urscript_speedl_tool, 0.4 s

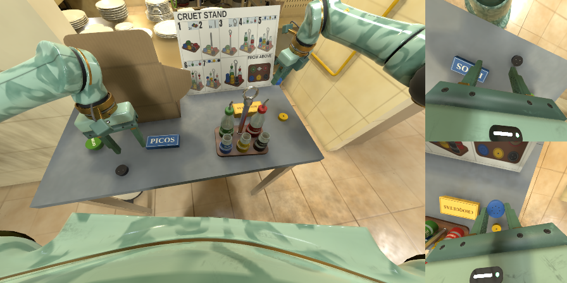R 260 353 499, -9 98 16, 84 -1 55, 36. L -238 356 199, 6 98 -18, -95 0 -33, 59. Base. Camera 468, 0 86 51, 100 0 0

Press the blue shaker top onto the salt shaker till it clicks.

speedl(in_tool([-0.147, -0.117, -0.179, 0.00, 0.00, 0.00]), a=5) # right
rq_move(253) # right
speedl(in_tool([-0.009, 0.171, 0.124, 0.00, 0.32, 0.00]), a=5) # left
rq_move(118) # left
set_base([0.000, 0.000, 0.000])
